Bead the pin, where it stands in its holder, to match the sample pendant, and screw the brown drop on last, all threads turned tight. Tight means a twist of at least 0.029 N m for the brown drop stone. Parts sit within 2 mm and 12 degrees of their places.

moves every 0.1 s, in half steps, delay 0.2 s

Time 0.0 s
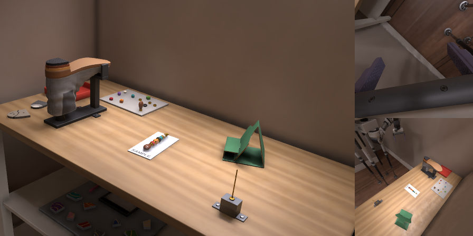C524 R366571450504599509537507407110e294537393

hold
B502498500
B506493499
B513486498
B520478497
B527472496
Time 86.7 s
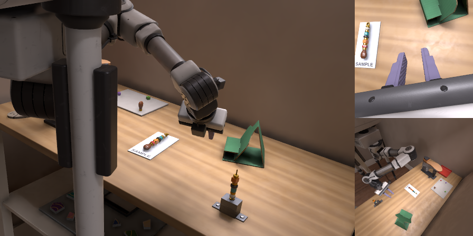C524 R528611477515575564596503474027e462544504

R446514609504460501500
R446514609504458501500
R448512607503458503500
R448512607504458501500
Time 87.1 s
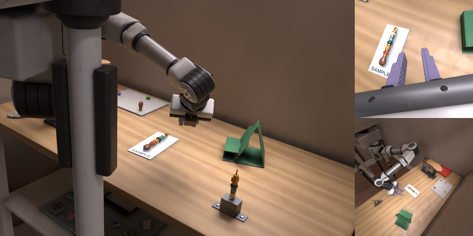C524 R517614498496574568600504502027e448545507

R447512604504460501500
R447514604504460501500
R447514604504460501500e479506501
R447514604504460501500e495484496
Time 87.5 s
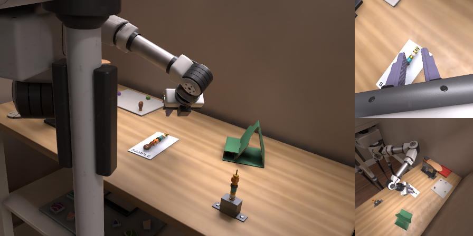C524 R506617520476572565595504531027e439547507

R449512603504460501500e503484497
R450512601504460501500
R447514602504460501500
R449514603504460501500
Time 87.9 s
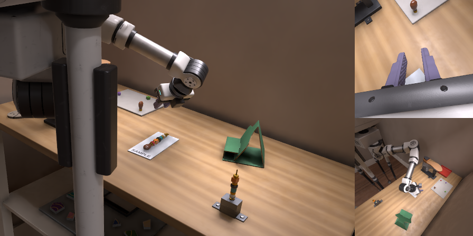C524 R495620540458570557583504556027e437546507

R450512601504460501500
R450512601504460501500
R448514600506460499500
R445514597504462501500
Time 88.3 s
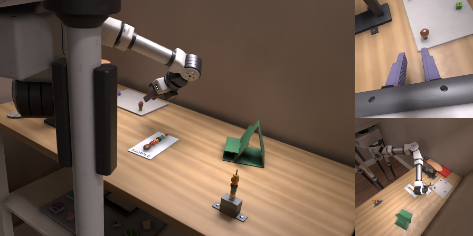C524 R485622561442569544563503577027e439551508

R439516590504466501500
R428520583504472501500
R414524572503482500500
R407526558503488500500
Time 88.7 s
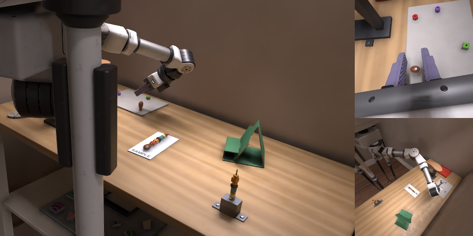C524 R473625580432567529540501592027e447560509

R405528546
R414526535
R434520523
R457512514e476512498
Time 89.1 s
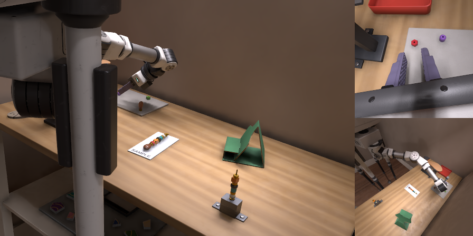C524 R455631592429567522530500595027e446566510

R482506506e489508501
R493502502e494506501
hold
hold
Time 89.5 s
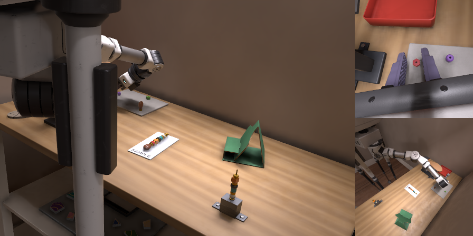C524 R445634596429567523530500595027e441569509

hold
R501510498499500502500
R503518497
R504528498
